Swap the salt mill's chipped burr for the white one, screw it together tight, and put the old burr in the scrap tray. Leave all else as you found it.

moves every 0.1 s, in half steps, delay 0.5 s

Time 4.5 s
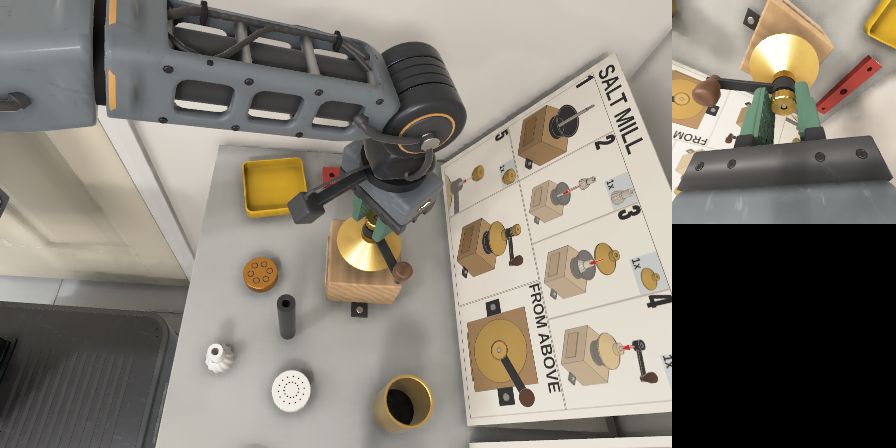C560 R523615319500600500426500567025e442547302

R500492500500392500500
R500492500500392500500
R500492500500392500500
R500492500500392500500
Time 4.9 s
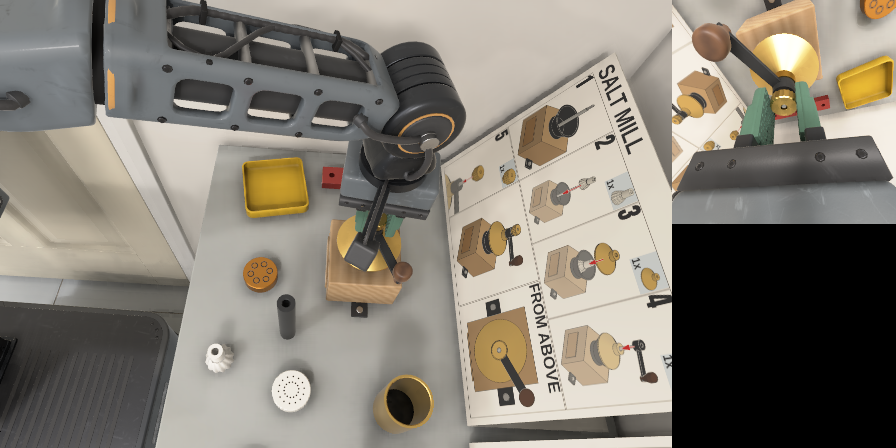C560 R523615319500600500400500495025e442547302

R500494500500392500500
R500494500498392500500
R500494500498392500500
R500494500500392500500
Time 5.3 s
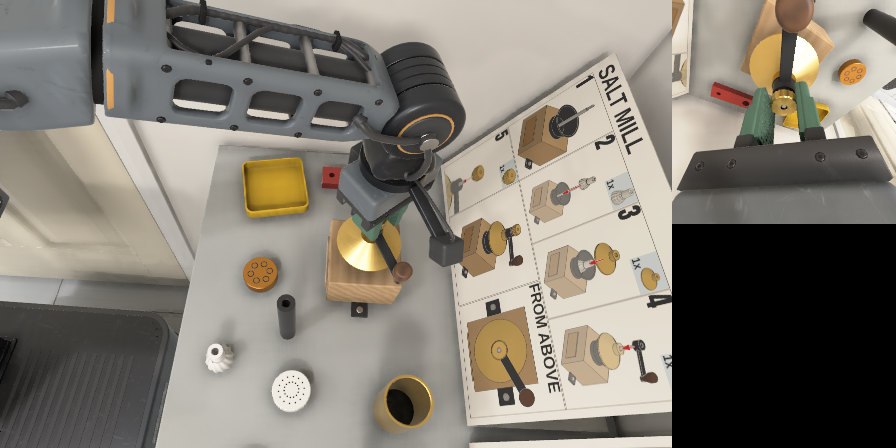C560 R523615319500600500435500424025e442547302

R500494500500392500500
R500494500500392500500
R500494500500392500500
R500494500500392500500
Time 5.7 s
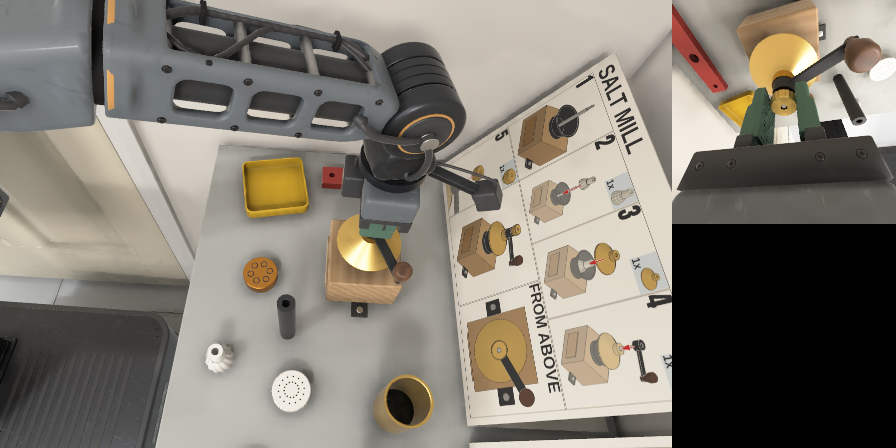C560 R523615319500600500512500401025e442547302

R500494500500392500500
R500494500500392500500
R500494500500392500500
R500494500500392500500
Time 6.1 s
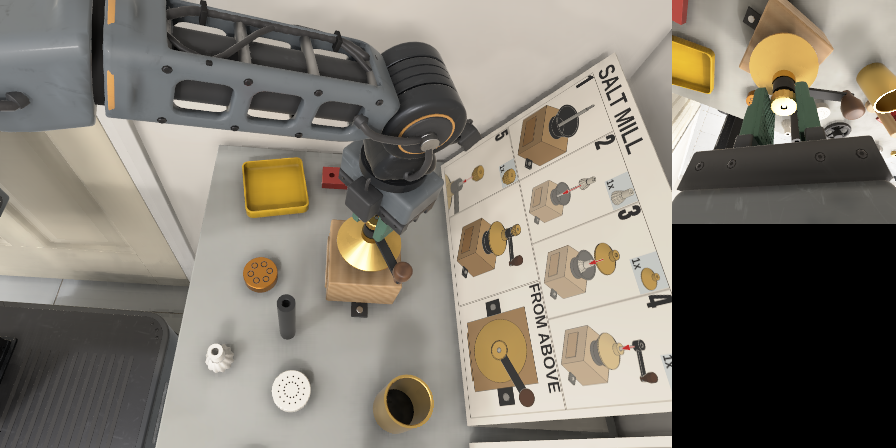C560 R523615319500600500581500442025e442547302

R500494500500396500500
R500494500500410500500
R500494500500432500500
R500494500500462500500
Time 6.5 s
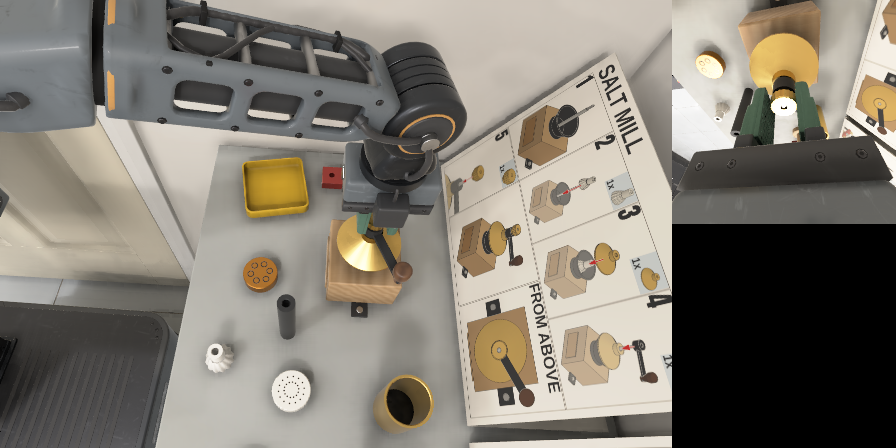C560 R523615319500600500598500520025e442547302

hold
R500494500500498500500
hold
hold
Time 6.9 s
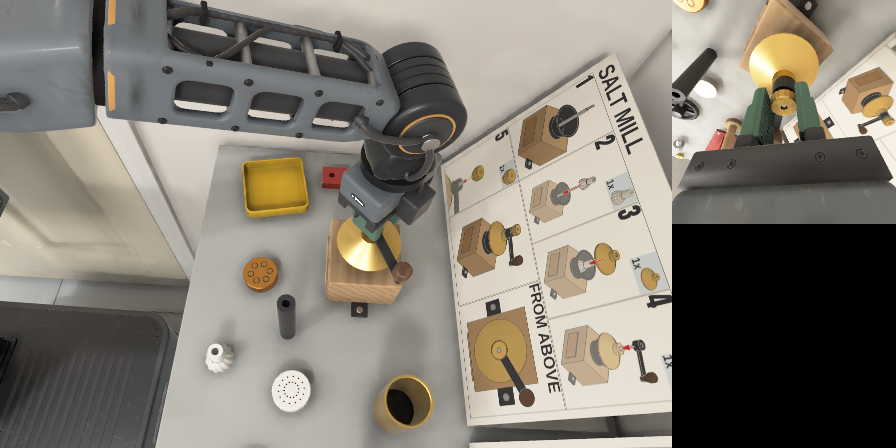C560 R523615319500600500564500577025e442547302

R500494500498500500510
hold
hold
R500494500500502498500
R498498499500502500500
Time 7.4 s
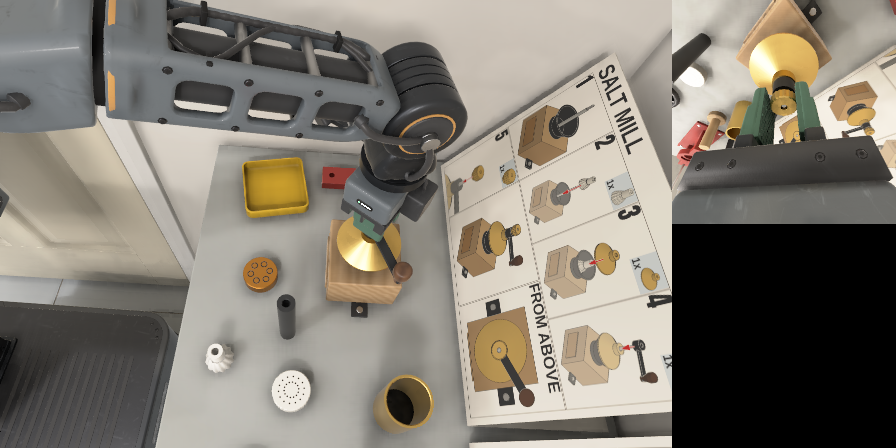C560 R523615319500600500559500581025e442547302

hold
R500504498500502500500
R500504500500516500500
R498506500500532500500
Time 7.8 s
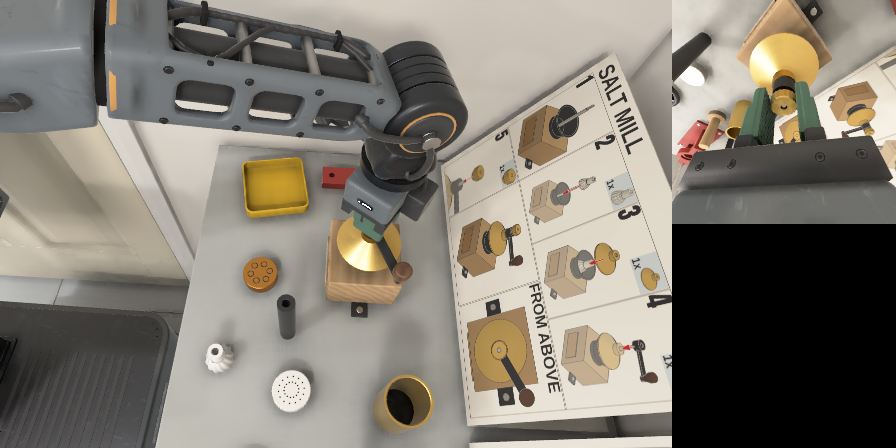C560 R523614319500600500559500581034e442547302

R500506500500548500500
R500500500500562500500
R500500500500582500500
R500500500500598500500
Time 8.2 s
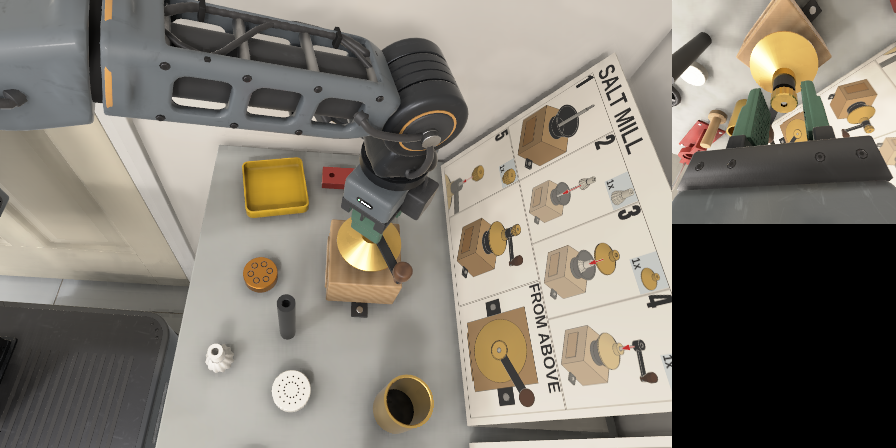C560 R523614319500600500561500579035e442547302

R500500500500606500500
R500500500500608500500
R500500500500608500500
R500500500502608500500
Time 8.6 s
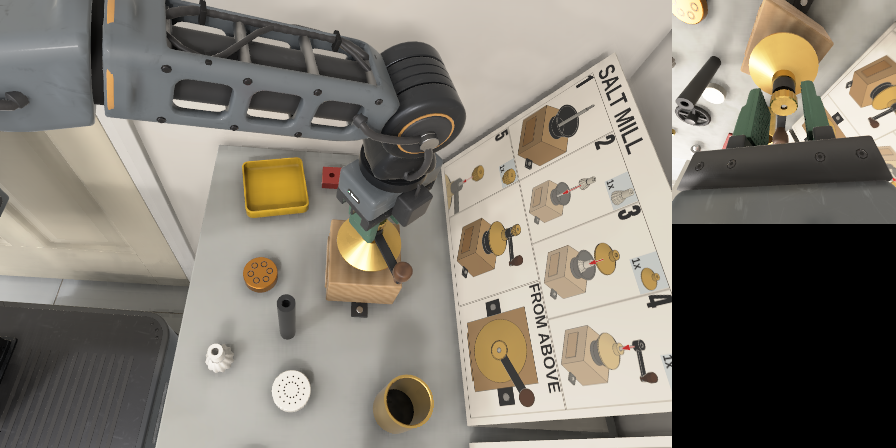C560 R523615319500600500588500548035e442547302

R500498500502608500500
R500498498500608500500
R500500498500608500500
R498500500500608500500
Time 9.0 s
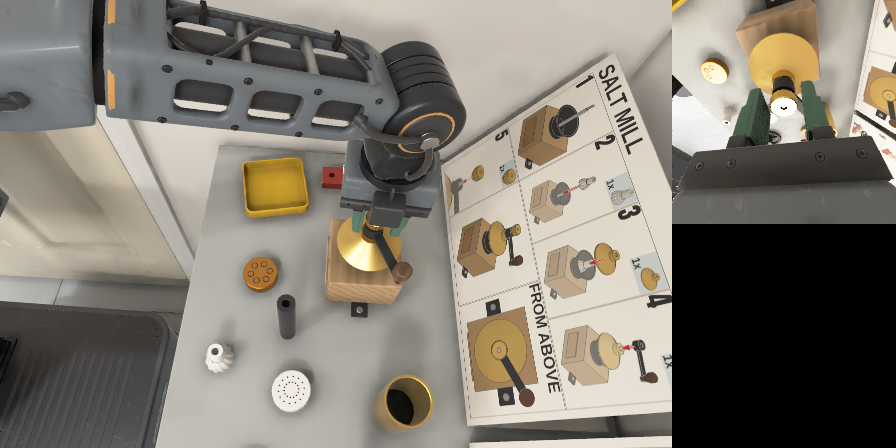C560 R523615319500600500595500469035e442548302

R500500500500608500500
R500500500500608500500
R500500500500606500500
R500498500502608500500
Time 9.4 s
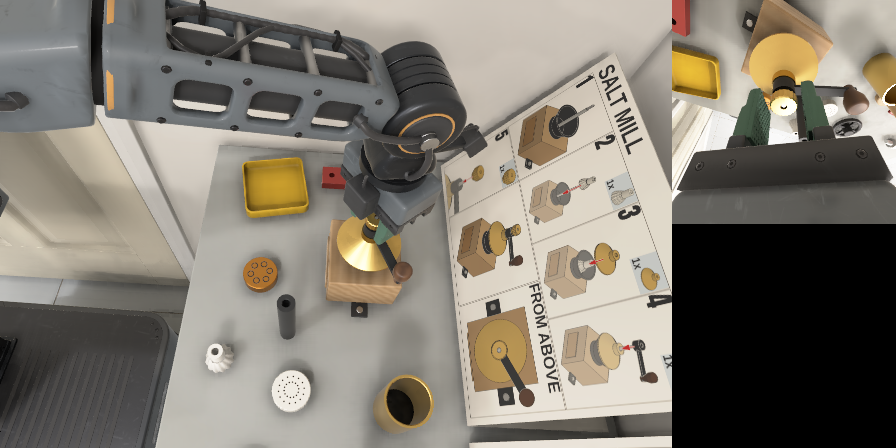C560 R523615319500600500542500409035e442547302

R500500500502608500500
R500500500500608500500
R500500500500608500500
R500500500500608500500
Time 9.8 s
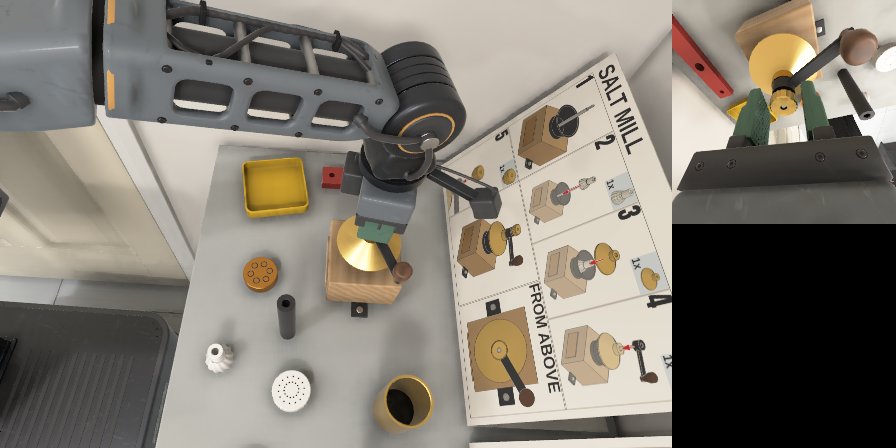C560 R523615319500600500462500408035e442548302

R500500500500608500500
R500500500500608500500
R500500500500610500500
R500500500500606500500
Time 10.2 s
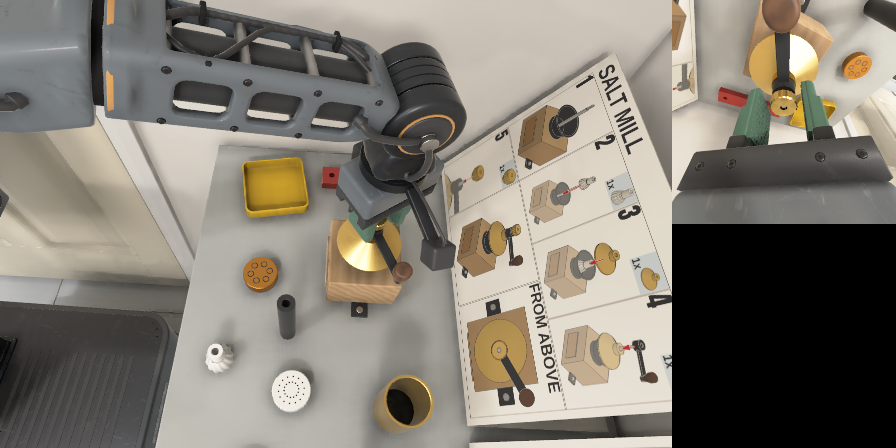C560 R523615319500600500406500465035e442547302

R500500500500588500500
R500498500500568498500
R500498500500538498500
R500500500500512500500
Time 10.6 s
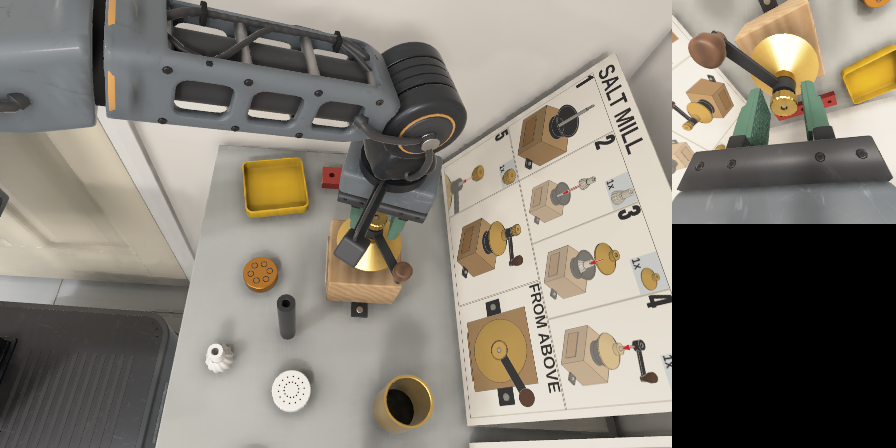C560 R523615319500600500411500545035e442548302

hold
R500500500500500500465
hold
hold
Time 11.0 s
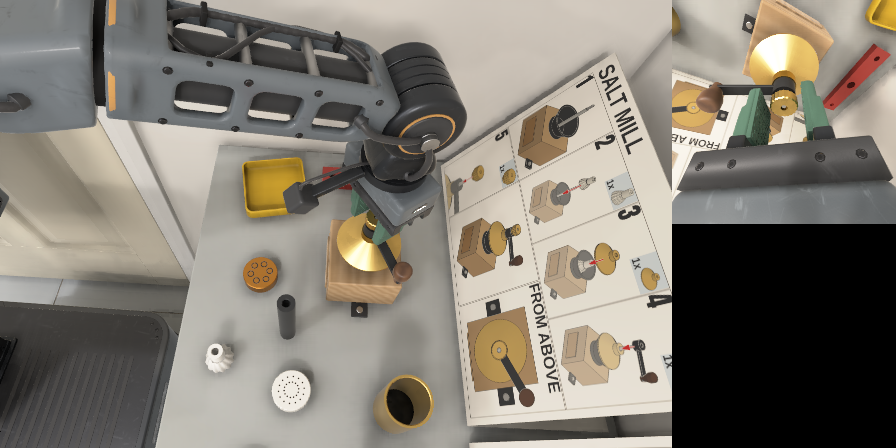C560 R523615319500600500453500588035e442547302

hold
hold
hold
R500500498500498500500
